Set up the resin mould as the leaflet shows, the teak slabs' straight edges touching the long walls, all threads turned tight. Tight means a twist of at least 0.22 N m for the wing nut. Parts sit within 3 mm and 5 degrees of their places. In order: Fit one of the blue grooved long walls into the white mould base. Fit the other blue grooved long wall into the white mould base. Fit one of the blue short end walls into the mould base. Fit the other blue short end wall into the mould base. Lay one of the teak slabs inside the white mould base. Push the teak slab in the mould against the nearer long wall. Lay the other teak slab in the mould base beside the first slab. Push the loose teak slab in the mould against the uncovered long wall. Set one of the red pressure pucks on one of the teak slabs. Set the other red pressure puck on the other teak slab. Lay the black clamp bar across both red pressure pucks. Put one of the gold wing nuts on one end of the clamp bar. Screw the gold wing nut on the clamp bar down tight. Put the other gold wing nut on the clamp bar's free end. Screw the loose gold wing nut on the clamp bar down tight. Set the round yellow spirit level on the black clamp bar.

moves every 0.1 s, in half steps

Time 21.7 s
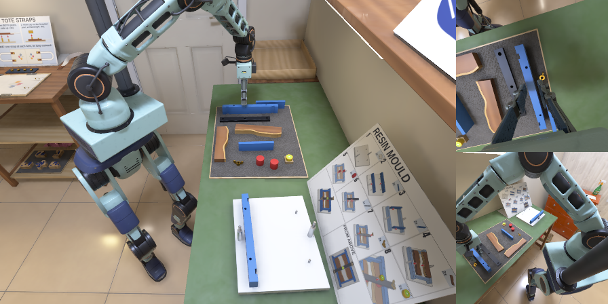C544 R510657501499600500503500600029e472534442

hold
hold
R501500497
hold
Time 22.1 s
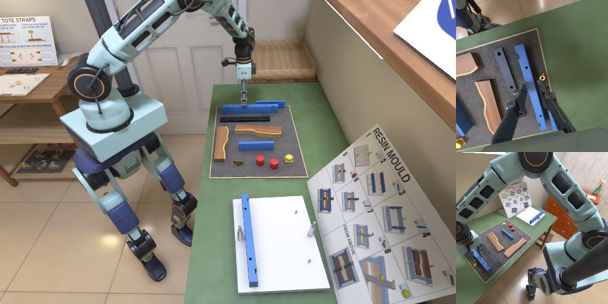C544 R510657500500600500503500600029e472534442

hold
hold
R500518496500500500503
R500534491
R501536493
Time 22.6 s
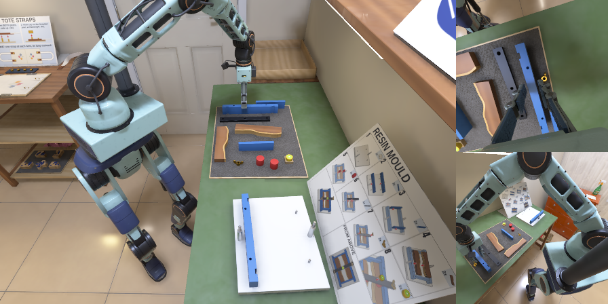C544 R510661499500600500503500600032e473536442

R501524497
R500512500
hold
R500500500
R500500500500500500478
